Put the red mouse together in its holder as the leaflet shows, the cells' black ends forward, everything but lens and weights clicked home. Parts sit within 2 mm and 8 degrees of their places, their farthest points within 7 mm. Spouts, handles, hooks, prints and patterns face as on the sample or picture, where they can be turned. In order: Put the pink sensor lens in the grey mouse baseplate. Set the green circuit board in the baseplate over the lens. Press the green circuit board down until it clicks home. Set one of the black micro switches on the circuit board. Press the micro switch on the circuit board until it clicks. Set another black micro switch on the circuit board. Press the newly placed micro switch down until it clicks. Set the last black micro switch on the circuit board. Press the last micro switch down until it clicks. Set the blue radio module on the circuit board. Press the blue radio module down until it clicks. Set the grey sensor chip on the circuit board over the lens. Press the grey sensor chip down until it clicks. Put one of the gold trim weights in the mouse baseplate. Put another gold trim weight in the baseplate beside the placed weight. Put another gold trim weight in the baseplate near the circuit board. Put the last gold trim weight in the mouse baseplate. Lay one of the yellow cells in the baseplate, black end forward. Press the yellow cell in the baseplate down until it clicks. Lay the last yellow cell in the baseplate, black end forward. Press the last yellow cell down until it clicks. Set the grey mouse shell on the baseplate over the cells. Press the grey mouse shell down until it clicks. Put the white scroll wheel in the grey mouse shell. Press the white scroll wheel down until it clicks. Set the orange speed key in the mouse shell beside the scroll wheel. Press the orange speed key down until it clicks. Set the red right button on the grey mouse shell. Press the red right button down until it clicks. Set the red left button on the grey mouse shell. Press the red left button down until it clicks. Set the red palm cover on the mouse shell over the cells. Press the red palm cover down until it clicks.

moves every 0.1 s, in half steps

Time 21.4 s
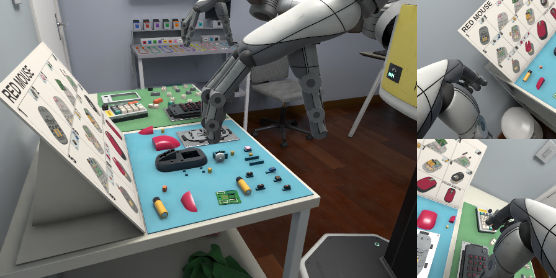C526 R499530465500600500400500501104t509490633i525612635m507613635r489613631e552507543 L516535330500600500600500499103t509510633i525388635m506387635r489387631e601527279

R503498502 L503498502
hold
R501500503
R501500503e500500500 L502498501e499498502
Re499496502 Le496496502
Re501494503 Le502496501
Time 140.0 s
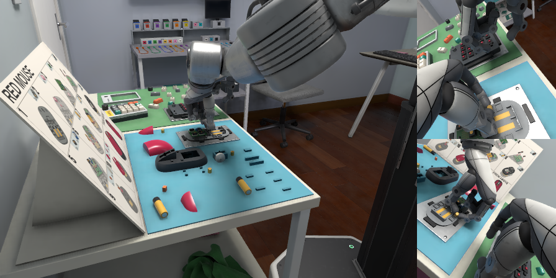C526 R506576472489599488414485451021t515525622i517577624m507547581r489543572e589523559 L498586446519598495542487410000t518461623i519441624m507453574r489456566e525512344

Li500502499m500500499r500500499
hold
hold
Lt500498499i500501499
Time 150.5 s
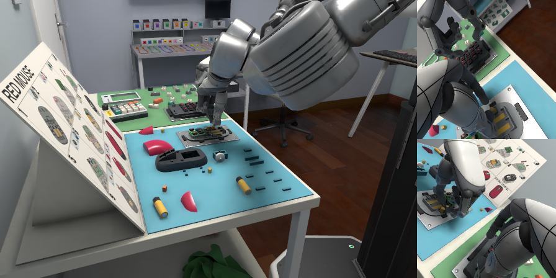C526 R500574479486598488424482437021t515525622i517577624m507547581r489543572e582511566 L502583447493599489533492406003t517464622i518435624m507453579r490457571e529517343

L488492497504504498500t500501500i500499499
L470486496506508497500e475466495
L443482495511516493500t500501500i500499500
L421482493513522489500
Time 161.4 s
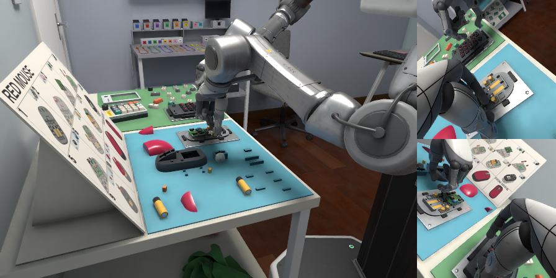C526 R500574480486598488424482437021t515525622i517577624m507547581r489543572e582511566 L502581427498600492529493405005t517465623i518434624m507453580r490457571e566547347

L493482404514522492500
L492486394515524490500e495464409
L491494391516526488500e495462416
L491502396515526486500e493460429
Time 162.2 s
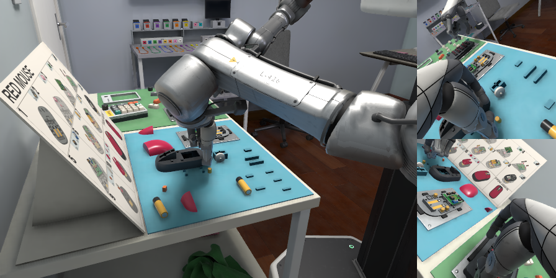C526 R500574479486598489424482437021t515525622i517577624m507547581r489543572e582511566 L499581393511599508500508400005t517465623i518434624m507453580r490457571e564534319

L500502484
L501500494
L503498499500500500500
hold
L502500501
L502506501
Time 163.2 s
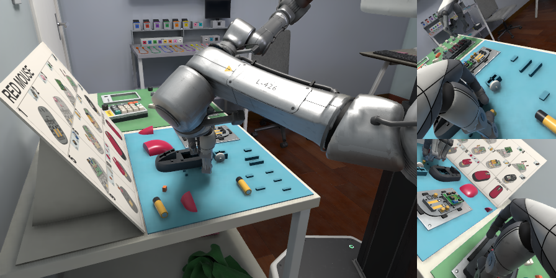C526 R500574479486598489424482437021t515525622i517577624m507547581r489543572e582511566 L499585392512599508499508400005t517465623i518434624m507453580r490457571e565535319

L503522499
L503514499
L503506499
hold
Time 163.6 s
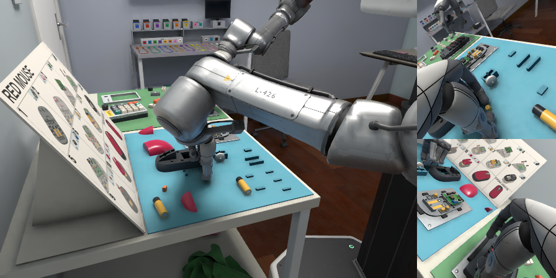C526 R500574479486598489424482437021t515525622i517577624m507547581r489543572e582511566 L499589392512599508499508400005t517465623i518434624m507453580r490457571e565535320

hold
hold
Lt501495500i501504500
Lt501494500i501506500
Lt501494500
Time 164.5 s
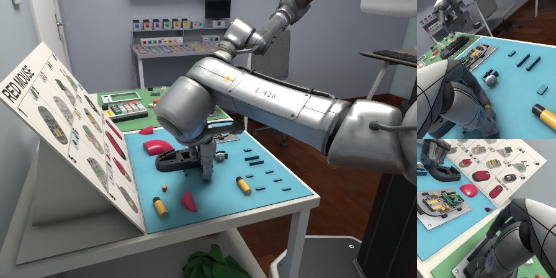C526 R500574479486598489424482437021t515525622i517577624m507547581r489543572e582511566 L499589392512599508499508400000t518460622i519438624m507453579r490457570e565536320

Lm500500496r500500497
Lt500497499i500503499m500500497r500500497
hold
Lm500500498r500499498
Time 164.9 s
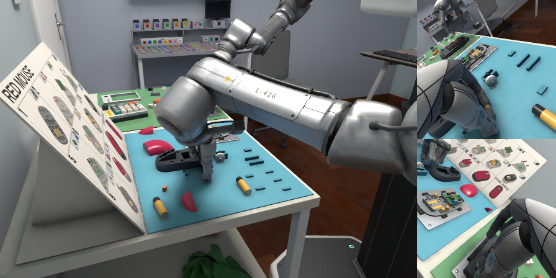C526 R500574479486598489424482437021t515525622i517577624m507547581r489543572e582511566 L499589392512599508499508400000t518460622i519438624m507453575r490457567e565536320

L503496499
L503490499
L502480504
L503470515499496502500
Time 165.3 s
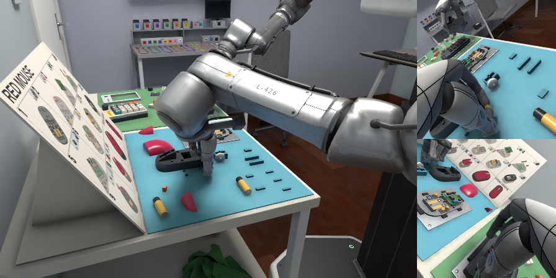C526 R500574479486598489424482437021t515525622i517577624m507547581r489543572e582511566 L499586392512599508499508400000t518460622i519438624m507453574r490456566e565535319

L507464536495492504500
L513464561493486508500
L517470586490480510500
L521480604486474513500e507540568
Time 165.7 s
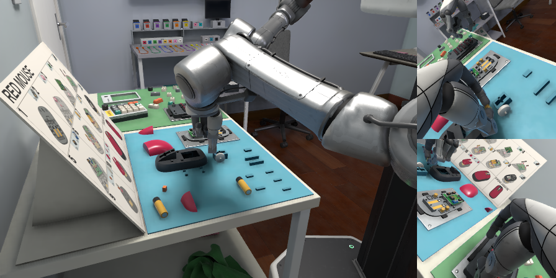C526 R500574479486598489424482437021t515525622i517577624m507547581r489543572e582511566 L502580407506600503511502401000t518460622i519438624m507453574r490456566e565538324

L523490612483474513500e506546589
L522504610484474512500
L519516599485478510500
L515524582488482509500
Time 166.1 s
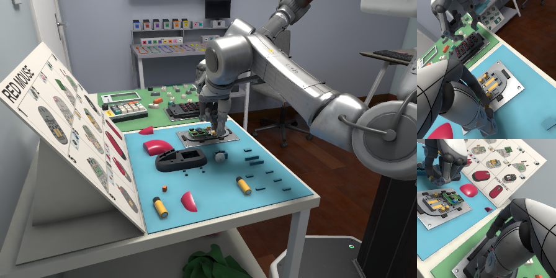C526 R500574480486598489424482437021t515525622i517577624m507547581r489543572e582511566 L505582428499600491528492404000t518460622i519438624m507453574r490456566e567547342

L511524562491486508500
L509520540494490506500
L509512521496496502500
hold
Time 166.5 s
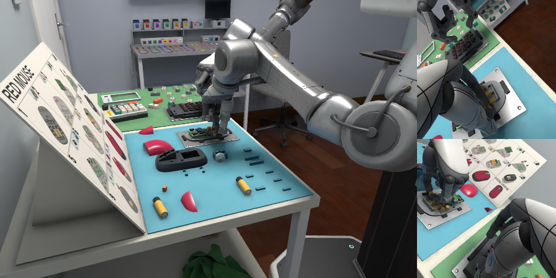C526 R500574479486598489424482437021t515525622i517577624m507547581r489543572e582511566 L506585436497599487534489407000t518460622i519438624m507453574r490456566e568549352

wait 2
L501498498
L501500498t500497499
L501502498501500503500t499497499
L501504498502498504500t499497499
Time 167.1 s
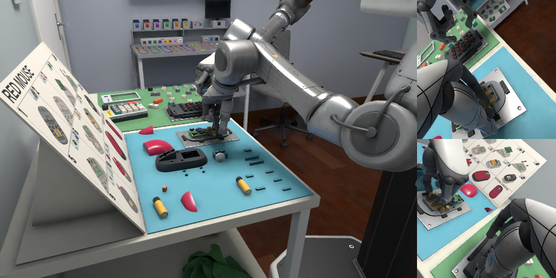C526 R500574479486598488424482437021t515525622i517577624m507547581r489543572e582511566 L506586436496599487534489407000t518460622i519438624m507453574r490456566e568550352

L502502497502498504500t499497499
L501502498t499497499
L502500501t499497499i501504498
L503500502t499497499
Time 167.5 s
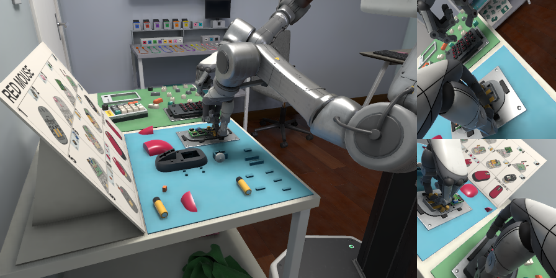C526 R500574479486598489424482437021t515525622i517577624m507547581r489543572e582511566 L506586436495599488535491407000t518460622i519438624m507453574r490456566e569550352

L503500502t499497499
Lt499497499
Lt499496499i500503499
L502500497t499496499
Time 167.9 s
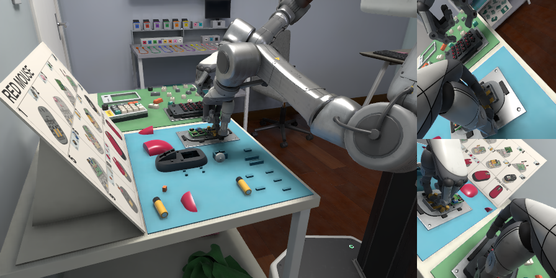C526 R500574479486598489424482437021t515525622i517577624m507547581r489543572e582511566 L506586436495599488535491407000t518460622i519439624m507453574r490456566e570550353

Lt499496499
Lt499496499
Lt499497499
Lt499497499
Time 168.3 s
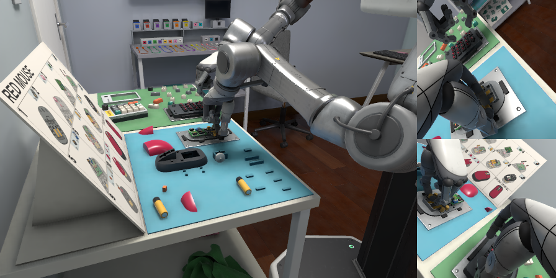C526 R500574479486598489424482437021t515525622i517577624m507547581r489543572e582511566 L506587436495599488535491407000t518460622i519439624m507453574r490456566e570550352

Lt499497499i500502499
Lt500499500i500501500
Lt500501500i500499500
hold
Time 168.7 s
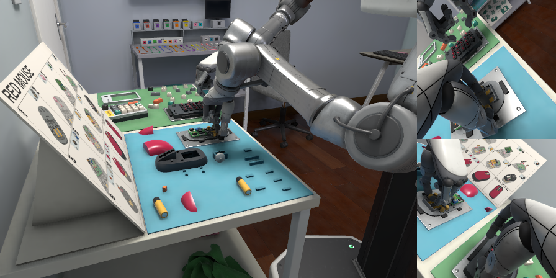C526 R500574479486598488424482437021t515525622i517577624m507547581r489543572e582511566 L506587436495599488535491407000t518460622i519438624m507453574r490456566e570550352

Lt500501500i500499500
Lt500501500i500499500
Lt499503500i499497500
Li499496500
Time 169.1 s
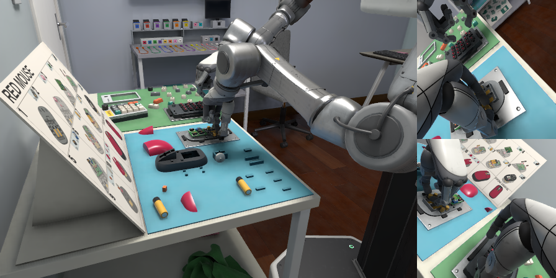C526 R500574479486598488424482437021t515525622i517577624m507547581r489543572e582511566 L506587436495599488535491407001t518462622i519437624m507453574r490456566e570550352

hold
Li500497500
hold
L501492498i500499500
L503484499
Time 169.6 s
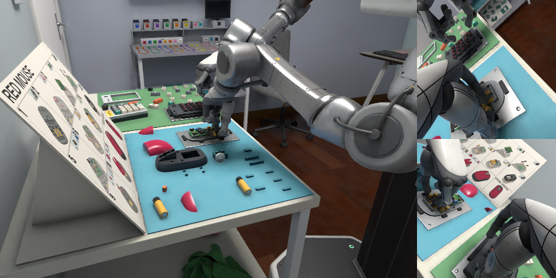C526 R500574479486598488424482437021t515525622i517577624m507547581r489543572e582511566 L506586436495599488535491407005t517464622i518433624m507453574r490456566e570550352

L503482499i500501500m500500502r500500502
L501484498m500500504r500501503
L501488498i500501500m499500505r500501504
Li500501500m499500502
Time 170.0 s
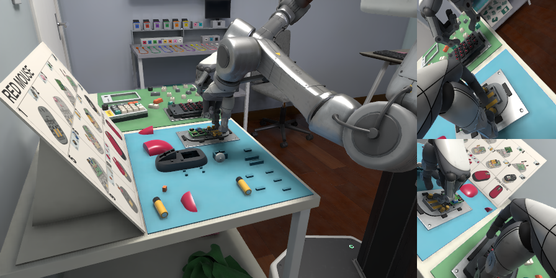C526 R500574479486598488424482437021t515525622i517577624m507547581r489543572e582511566 L506583436495599488535491407004t517464622i518434624m507453578r490457569e569550352

Lm500500502r500500502
hold
L502498497t500502500i500499500m500500502r500500501
L505494484503500499500t499505500i499495500
L507488467504500498500t499509500i499492500
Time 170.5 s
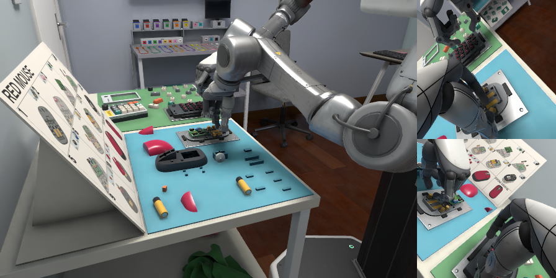C526 R500574480486598488424482437021t515525622i517577624m507547581r489543572e582511566 L506583435495599489535491407006t517466622i518432624m507453580r490457571e569550351

L512480440505500496500t498511500i498490500
L515474414507500495500t498511500i498489500
L518474397511500493500t498510501i499490501e535488416
L519480386510498490500e540482410
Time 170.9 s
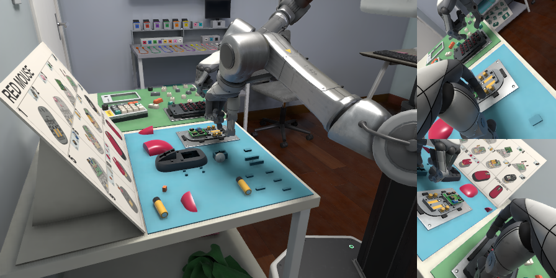C526 R500574479486598488424482437021t515525622i517577624m507547581r489543572e582511566 L509578419498600494535495406026t515479623i516419624m507453580r490457571e574548337

L520488382510498490500e545474406
L521496380510500490500e548468405
L520504385509500492500
L518508393509500492500
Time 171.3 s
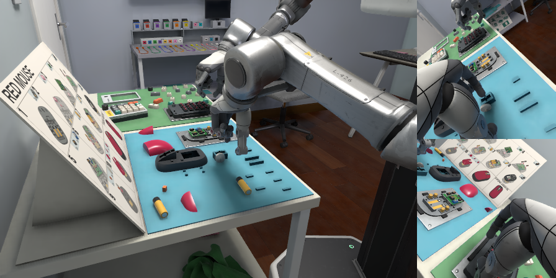C526 R500574479486598488424482437021t515525622i517577624m507547581r489543572e582511566 L514577395505600502535500406031t514482623i516416625m507453580r490457571e585542317

L516512405508500493500
L514516420507500492500
L510514443
L507508465502500497500e512490486
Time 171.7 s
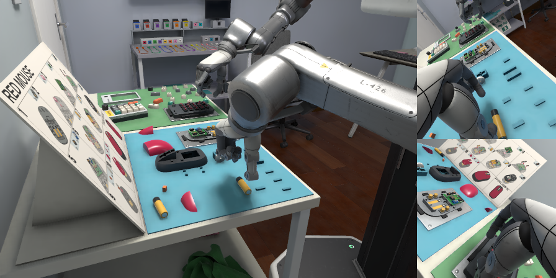C526 R500574479486598489424482437021t515525622i517577624m507547581r489543572e582511566 L516580379509599507535503406031t514482623i516416625m507453580r490457571e592535306

L505504484
L503500495
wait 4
L502498501
hold
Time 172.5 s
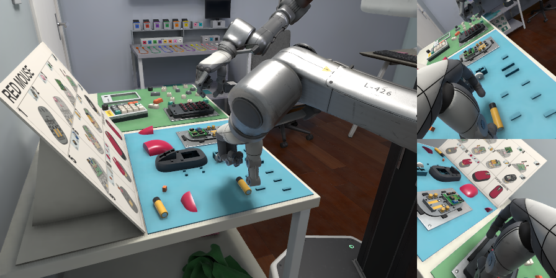C526 R500574479486598489424482437021t515525622i517577624m507547581r489543572e582511566 L517581377510599507535503406031t514482623i516416625m507453580r490457571e594535305

L502500501
hold
hold
hold
Le503514515
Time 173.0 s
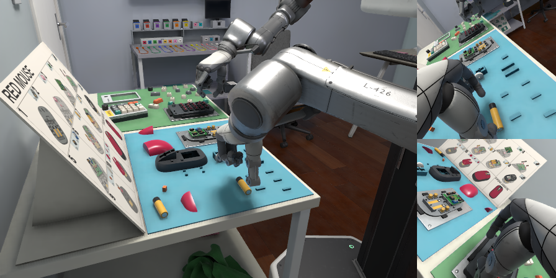C526 R500574479486598489424482437021t515525622i517577624m507547581r489543572e582511566 L517581377510599507535503406031t514482623i516416625m507453580r490457571e593535306

Le514536543
L502498501e522552566
Le520554577
Le516550581
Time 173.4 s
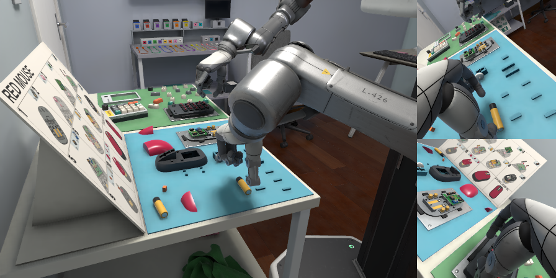C526 R500574479486598489424482437021t515525622i517577624m507547581r489543572e582511566 L517581377510599508535504407031t514482623i516416625m507453580r490457571e598544317

Le511546585
Le507538580
hold
hold
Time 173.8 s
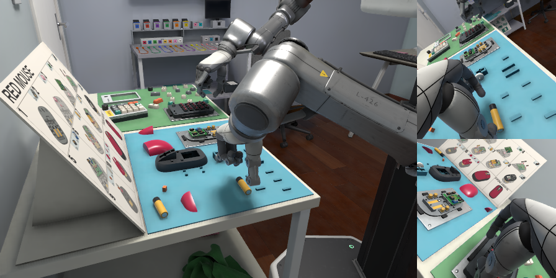C526 R500574479486598489424482437021t515525622i517577624m507547581r489543572e582511566 L517581377510599508535504407031t514482623i516416625m507453580r490457571e600551332

hold
L502504497
L503512499
L503520499
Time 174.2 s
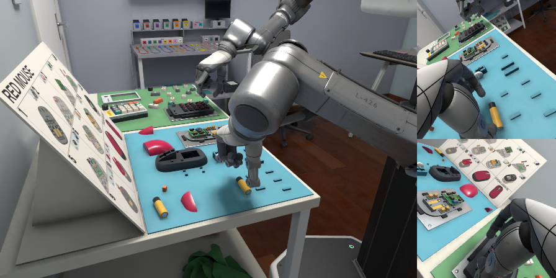C526 R500574479486598489424482437021t515525622i517577624m507547581r489543572e582511566 L517582377510599507535503407031t514482623i516416625m507453580r490457571e600551331

L503524499e507506511
L504524498
L503522499500498500500
L501514498
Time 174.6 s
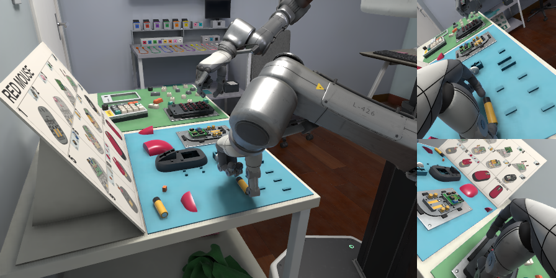C526 R500574479486598489424482437021t515525622i517577624m507547581r489543572e582511566 L517587377510599507536503407031t514482623i516416625m507453580r490457571e602552333

L501506498
hold
hold
Lt500498499i500502499
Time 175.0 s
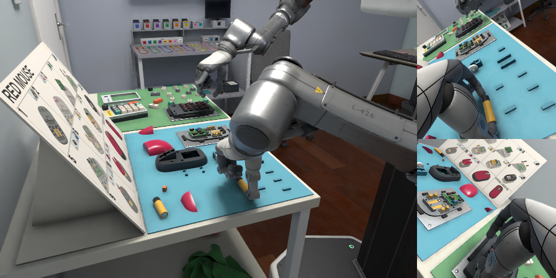C526 R500574479486598489424482437021t515525622i517577624m507547581r489543572e582511566 L517588377510599507536503407031t514482623i516416625m507453580r490457571e602552333

Lt501495499i500505499
hold
Lt500499500i500501500
Lt500497500i501504499m500500498r500500498
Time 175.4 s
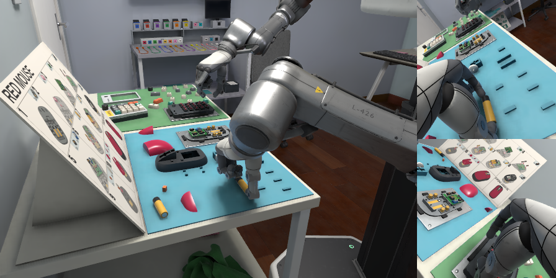C526 R500574479486598489424482437021t515525622i517577624m507547581r489543572e582511566 L517588377510599507536503407029t515481623i516418624m507453580r490457571e602552333

Lm500500496r500500497
Lt500496499r500500497
Lt500496499m500500497r500500497
Lt500495498i500505498m500500497r500500497
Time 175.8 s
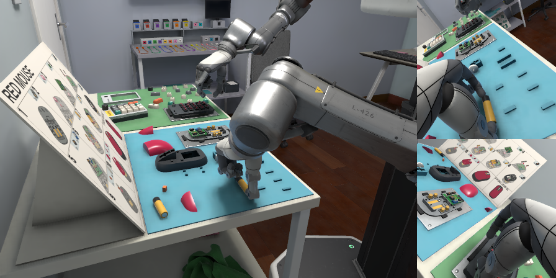C526 R500574479486598489424482437021t515525622i517577624m507547581r489543572e582511566 L517588377510599507536503407028t515480623i517418624m507453576r490457567e602552333

Lt500495499m500500497r500500497
Lt500495499m500500497r500500497
Lt500495499m500500497r500499497
Le492480454
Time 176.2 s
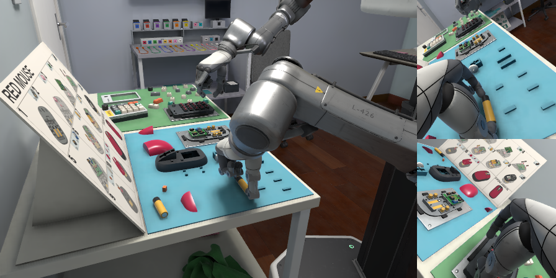C526 R500574479486598489424482437021t515525622i517577624m507547581r489543572e582511566 L517588377510599508536503407028t515480622i516419623m507453572r490456563e602552333

Lt500495499m500499498e483458409
Lt500495499m500499498r499499499e476442394
Le468436399
L503500499502500501500e463430405
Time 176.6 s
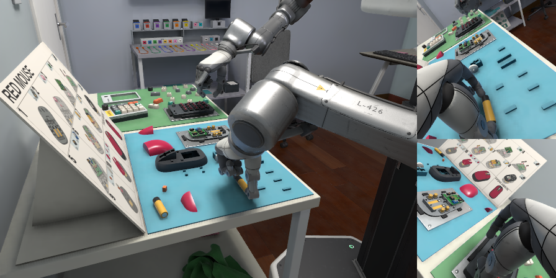C526 R500574479486598489424482437021t515525622i517577624m507547581r489543572e582511566 L517588377510599507536503407028t515480622i516418623m507452570r489455562e597541314

Le456426412
Le450422423
Le446420434
Le444420445
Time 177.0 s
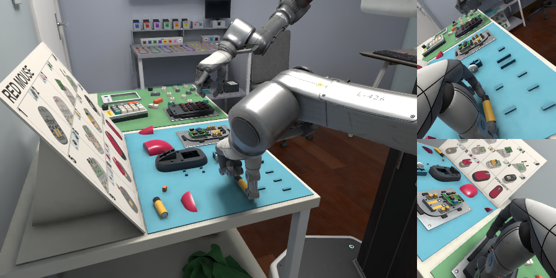C526 R500574479486598489424482437021t515525622i517577624m507547581r489543572e582511566 L517588377510599507536503407028t515480622i516418623m507452570r489455562e587526297

Le442420453
Le440424463
Le441426470
Le440428479
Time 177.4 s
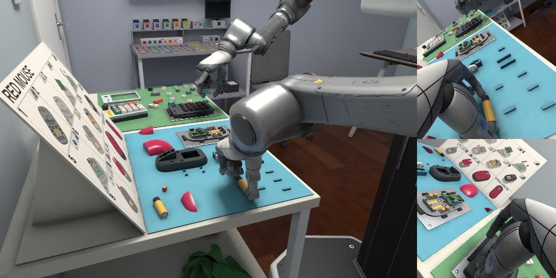C526 R500574479486598489424482437021t515525622i517577624m507547581r489543572e582511566 L517588377510599507536503407028t515480622i516418623m507452570r489455562e576510289

Le441432487
Le444438493
Lt500496500r500499500e445442499
Le448446502
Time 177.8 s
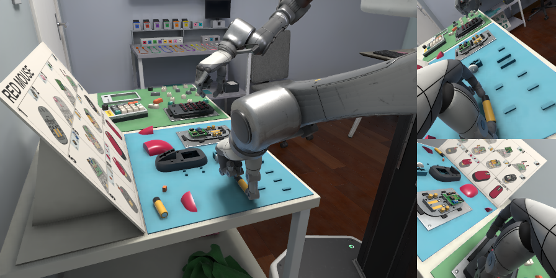C526 R500574479486598489424482437021t515525622i517577624m507547581r489543572e582511566 L517588377510599507536503407028t515480622i516418623m507452570r489454562e564497287

Le451450504
Le455454506
L502494501e465466508
L503490502e485482503
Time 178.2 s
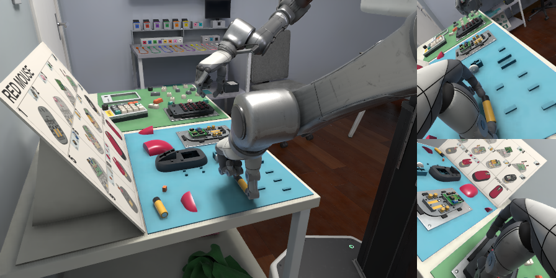C526 R500574479486598489424482437021t515525622i517577624m507547581r489543572e582511566 L517588376510599507536503407028t515480622i517419623m507452570r489454562e556488288

L501482514500492500500e510512499
L498474531500478500500
L492466553500464500500
L487462575500448500500t500495499
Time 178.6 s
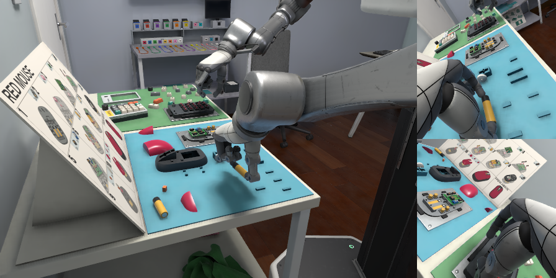C526 R500574479486598489424482437021t515525622i517577624m507547581r489543572e582511566 L515582385509599509553503415028t515480622i517419623m507452570r489454562e562496288

L482464591500436500500
L481472597501430503500
L480482599500428504500
L480490599499428502500e514638635
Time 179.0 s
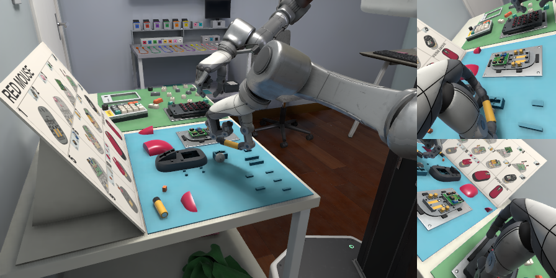C526 R500574479486598489424482437021t515525622i517577624m507547581r489543572e582511566 L511577405504599512587503451028t515480622i517419623m507452570r489454562e571525304

L481496600499430502500e503620654
L481498600499430502500e500602668
L484502599499430502500e502582677
L484508599499432502500t500495499e501560678
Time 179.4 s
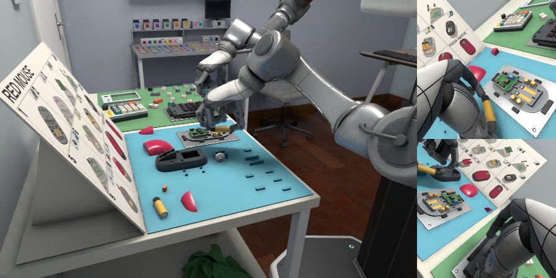C526 R500574479486598489424482437021t515525622i517577624m507547581r489543572e582511566 L506578425498599513600503499028t515480622i517419623m507452570r489454562e571547337

L486512591499438502500t500495499e489532660
L487514583497444501500t500495499e484514643
L489512563497456501500t500495500e490504614
L494506543499470502500t500495500
